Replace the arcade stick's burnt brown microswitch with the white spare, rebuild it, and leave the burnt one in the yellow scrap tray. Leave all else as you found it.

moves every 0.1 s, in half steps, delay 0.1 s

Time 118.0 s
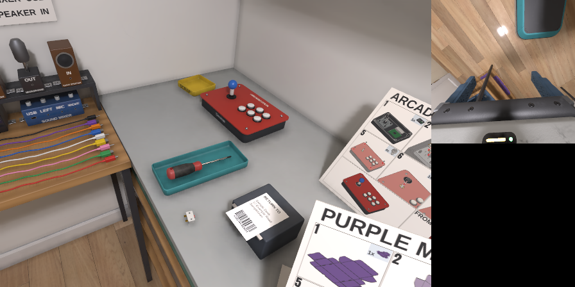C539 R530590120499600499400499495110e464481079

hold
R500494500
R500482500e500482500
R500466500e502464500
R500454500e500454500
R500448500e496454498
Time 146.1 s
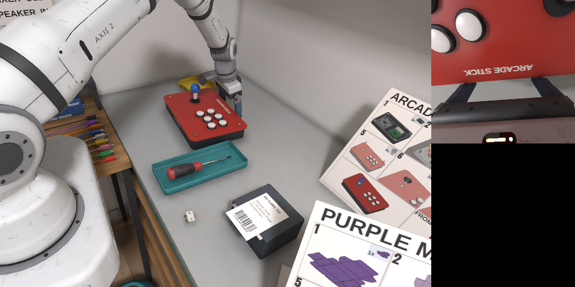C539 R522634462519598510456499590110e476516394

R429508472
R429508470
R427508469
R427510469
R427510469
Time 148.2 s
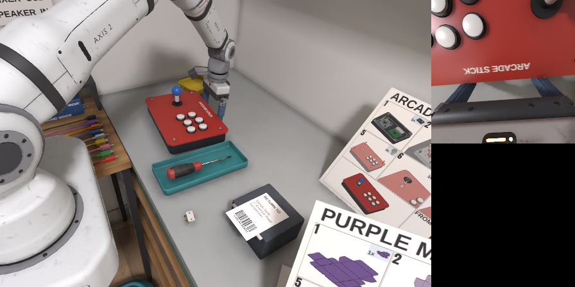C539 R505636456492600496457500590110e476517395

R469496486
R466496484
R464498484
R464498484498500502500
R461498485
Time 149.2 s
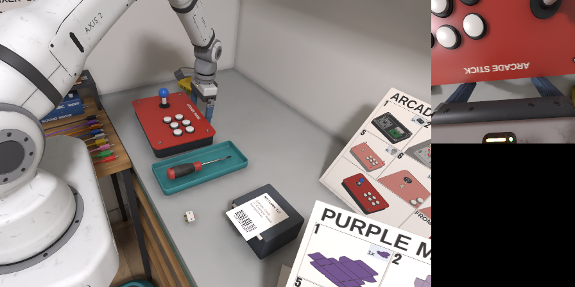C539 R494635451492600496456500590110e470510394

R465498486498500502500
R465498486
R467498488500498500500
R465498486
R465498486498498502500
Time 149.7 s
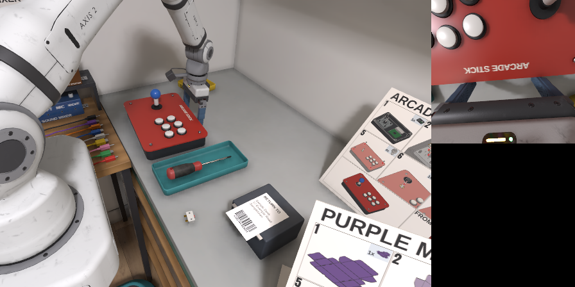C539 R488635449492600496455500589110e467507394

R467498486498498502500
R467498486
R465498486500498500500
R465498486500496500500
R466498484
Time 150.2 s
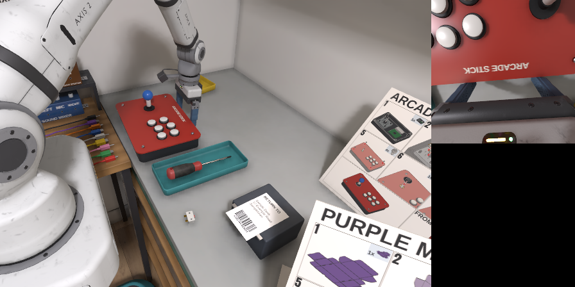C539 R482635447492600496453500588110e464504393

R475498487
hold
hold
R500498500
R507498505
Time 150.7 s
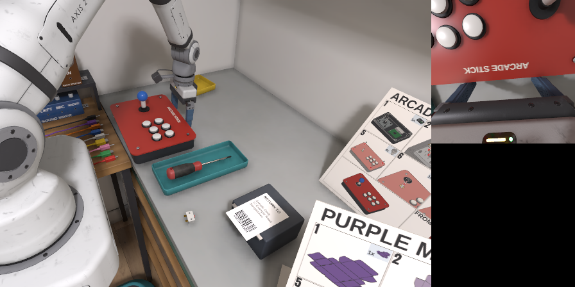C539 R478635446492600496452500588110e462503393

R511496507
R509490505
R504468502
R500442500500502500460
R494422499500510500460
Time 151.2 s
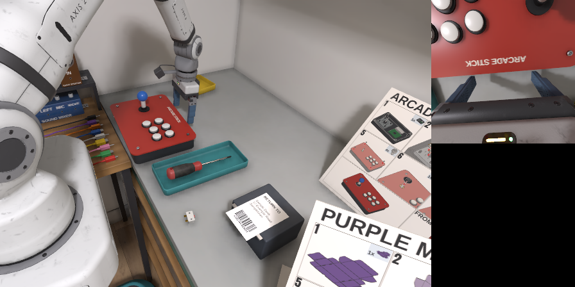C539 R480630447492600495452500588110e463502393

R486416500498522498460
R470432499496546496460
R458454497496568496462
R450466498496584496500
R444470499497592494500
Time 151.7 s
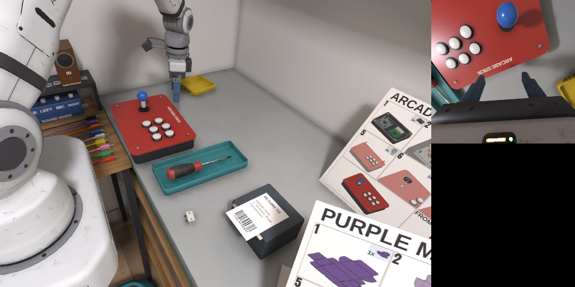C539 R473613447493600497491503600068e456490385

R440470497497598494500
R440470499497600494500
R442470499498598496500
R442472497500598496500
R444472497500596496500
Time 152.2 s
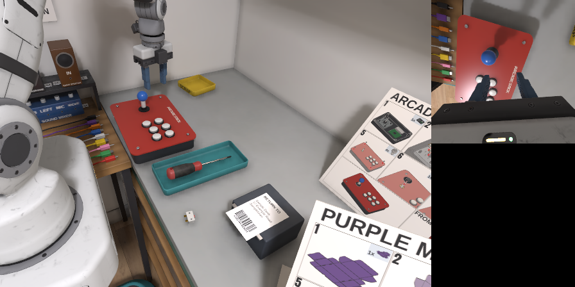C539 R457605446497600499573503568052e446482381

R450474498500586496500
R466486500500558498500
R482496500500530500500
R492504499500516500500
R496510500500510500500
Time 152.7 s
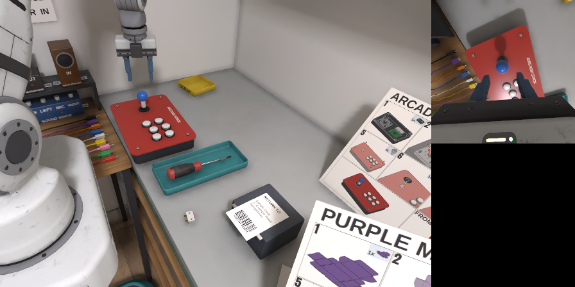C539 R448601446500600500598500519052e440479378

R496524500500506500500
R498534500
R500524500
R500508500
hold
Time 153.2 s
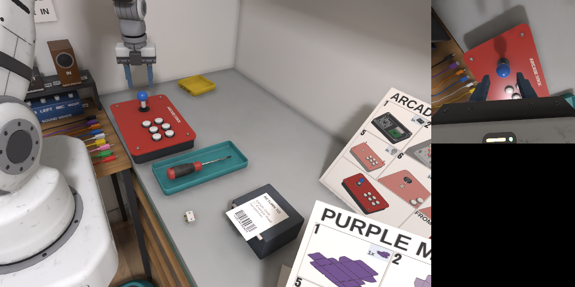C539 R447606446500600500599500515052e439481381

hold
R500524500
R502548500
R502554500
R500544500
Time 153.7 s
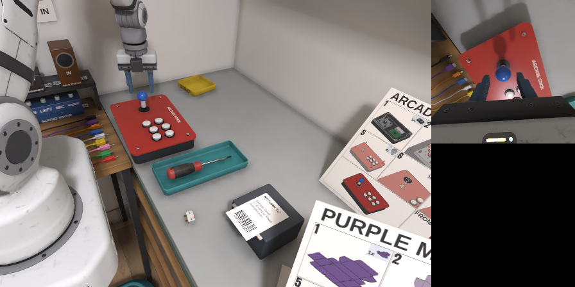C539 R447613446500600499599500516052e440484383

R500528500
R500516500
R500508500
hold
hold
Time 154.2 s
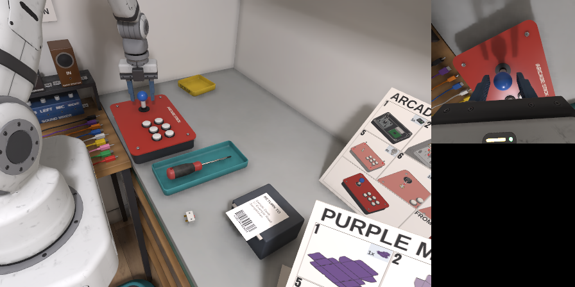C539 R447619446500600500599500516052e440488387

R500498500500500500460
R500498500500500500460
R500498500500502500460
R500500500500502500460
R500500500500500500460
hold
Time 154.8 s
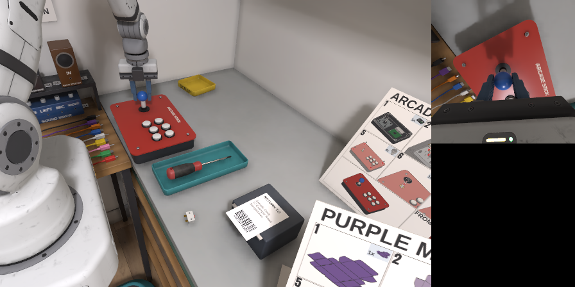C539 R447618446500600500599500515034e440488387

hold
hold
R500500500500450500500
R500500500500400498500
R500500500502382498500
R500500500500382498500
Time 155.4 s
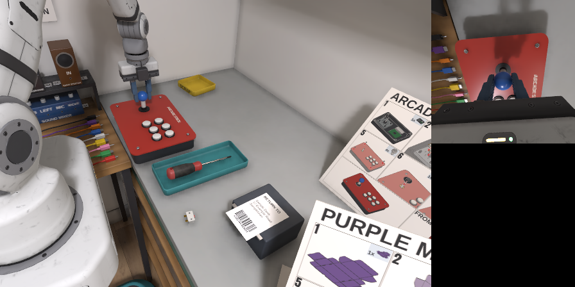C539 R447618446500600500581500558032e440488387

R500500500500380498500
R500500500500380498500
R498500500502380498500
R498500500502380498500
R498500500502380498500
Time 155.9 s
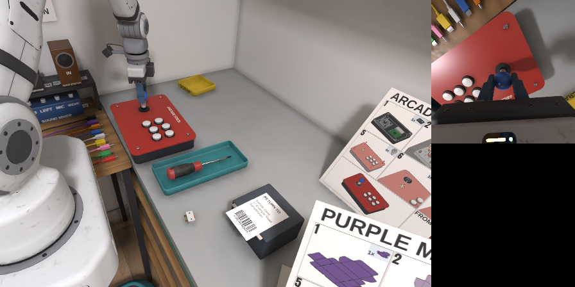C539 R447618446500600500484500599032e440488387

R498500498500380500500
R498500498500380500500
R498500498500380500500
R500500498500380500500
R500500498500382498500
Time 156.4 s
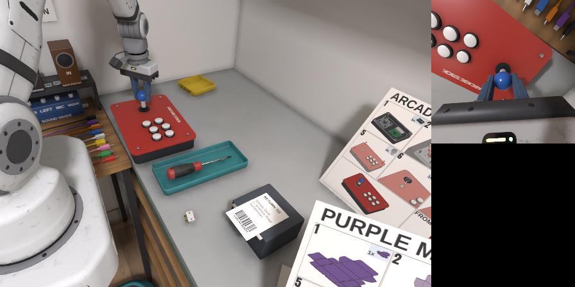C539 R447618446500600500404500529032e440488387

R500500498500382498500
R500500498500380498500
R500500498500380498500
R500500498500380498500
R500500498500380496500
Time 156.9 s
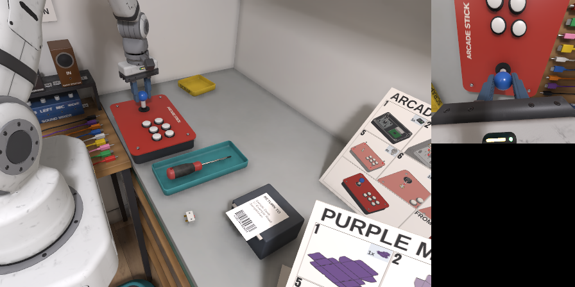C539 R447618446499600500432499427032e440488387

R502500498500380496500
R502500498502380498500
R502500498502380498500
R502500498502380498500
R502500500502380498500
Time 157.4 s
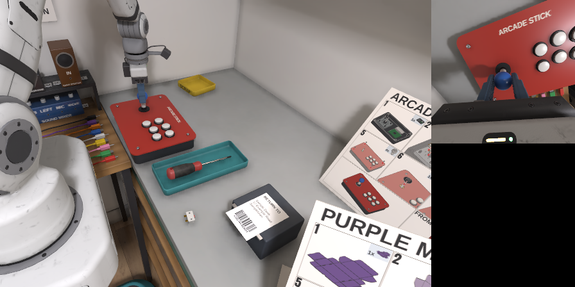C539 R447618446500600499536499407032e440488387

R502500500502382498500
R502500500502390498500
R500500500500430500500
R500500500500474500500
hold
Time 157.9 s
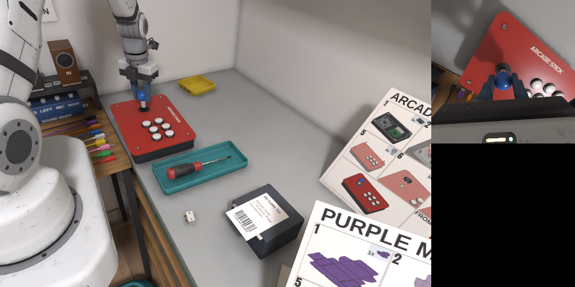C539 R447618446500600500594500466032e440488387

hold
R500500500500500500512
hold
hold
hold
R500500500500526500500
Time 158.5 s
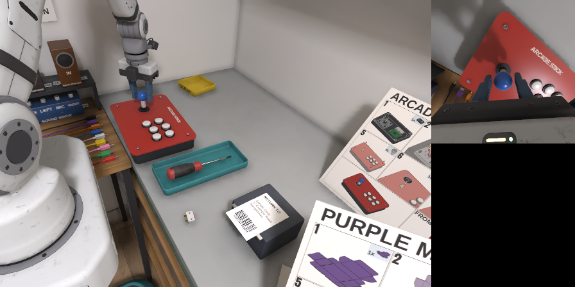C539 R447618446500600500594500467044e440488387

R500500500500574500500
R500500500502608500500
R500498500502618500500
R500498500500620502500
R500500500500620502500
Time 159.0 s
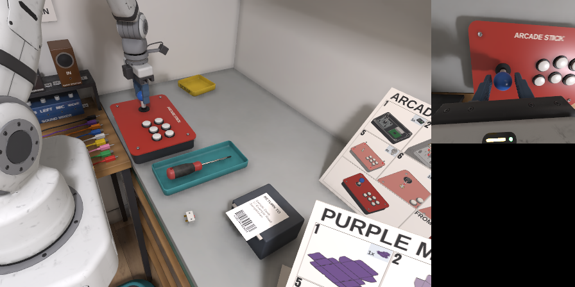C539 R447618446501600500552500414044e440487387

R500500500500620502500
R500500500500618500500
R500500500500618500500
R500500500500620502500
R500500498500620502500
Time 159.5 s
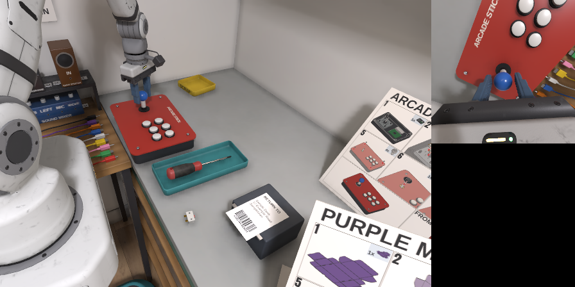C539 R447618446500600500446500416044e440488387

R500500498500620500500
R500500500500620500500
R500498500500620502500
R500498500500620502500
R500500500500620500500
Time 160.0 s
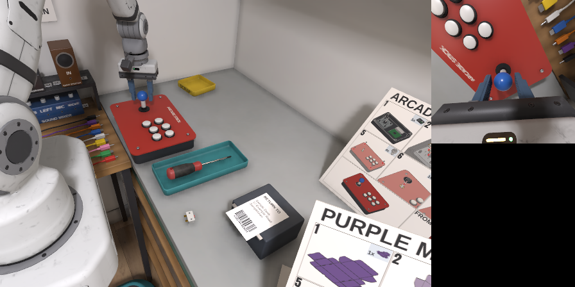C539 R447618446500600500401500512044e440488387

R498500500500618500500
R500500500502618502500
R500500500502620502500
R500500500500620500500
R500500500500620500500
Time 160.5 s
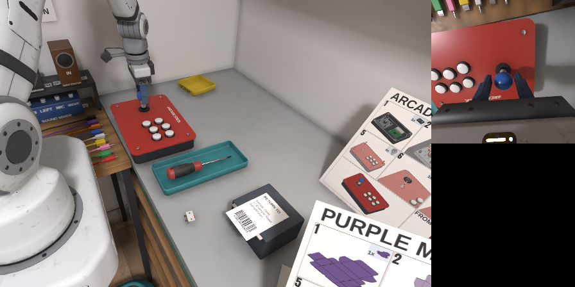C539 R447618446500600500467500594044e440487387

R500500500500620502500
R500498500500592502460
R500498500500546500460
R500500500500512500460
R500500500500500500460
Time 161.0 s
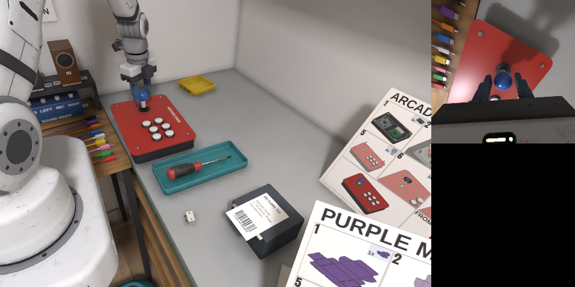C539 R447618446500600500551500586043e440488387

R500500498500498500465
hold
R500500498500474500500
R500500498500426498500
R500500498500392498500
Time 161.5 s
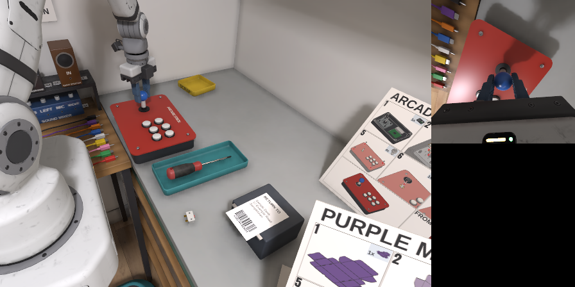C539 R447618446500600500545500590033e440488387

R500500498500380498500
R500500498500380500500
R500500498500380500500
R500500498500378498500
R500500498500378498500
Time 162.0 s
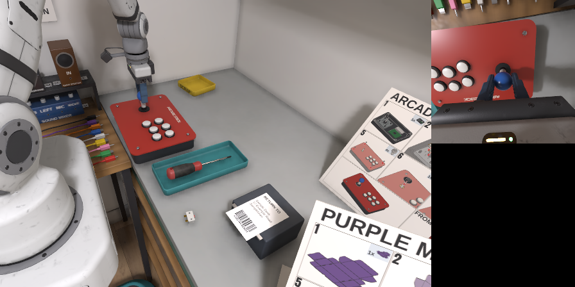C539 R447618446500600500444500583033e440488387

R500500498500380498500
R500500498498380498500
R500500498498380498500
R500500498500380498500
R500500498500380496500
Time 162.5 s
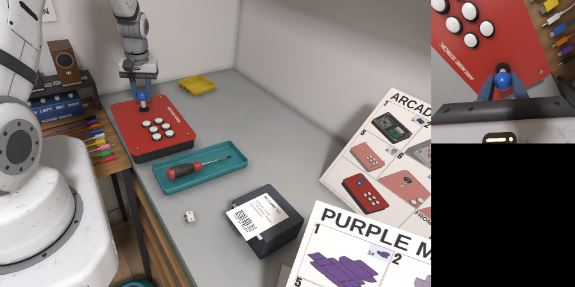C539 R447618446499600500401499485033e440487387

R500500498500380496500
R500500498500380496500
R500500498502380496500
R500500498502380498500
R500500498502380498500
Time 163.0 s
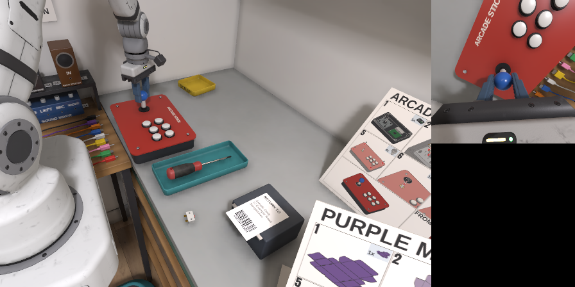C539 R447618446499600499459499409033e440488387

R500500500502380498500
R500500500502380498500
R500500500502380498500
R500500500502380500500
R500500498500406500500
